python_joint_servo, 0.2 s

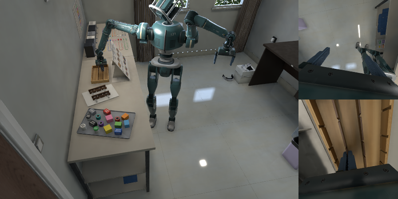R joints 47 105 -112 83 -58 31 -66, 103 -659 851, -1 0 -100, 39 -92 0, 3. L joints 140 -10 110 108 44 72 99, 313 475 1217, 0 0 -100, 0 -100 0, 110. Torso joints 499. Base. Camera 1645 190 1984, -72 -16 -68, -21 98 0
right.servo_j([0.825, 1.834, -1.963, 1.451, -1.006, 0.541, -1.146])
right.gripper.move(0.003)
left.servo_j([2.440, -0.182, 1.913, 1.888, 0.760, 1.249, 1.730])
left.gripper.move(0.110)
torso.move(0.499)
base.move(0.000, 0.000, 0.000)

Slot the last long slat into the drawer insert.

right.servo_j([0.827, 1.817, -1.981, 1.438, -0.990, 0.525, -1.156])
right.gripper.move(0.000)
